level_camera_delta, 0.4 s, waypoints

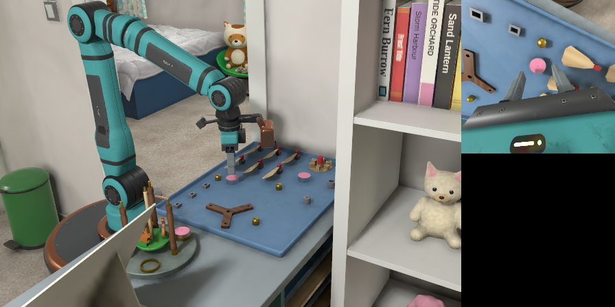R -33 655 1335, 0 100 0, 3 0 100, 54. Camera 1494, -2 42 91, 100 6 0

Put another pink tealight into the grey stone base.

R499536500500500500500
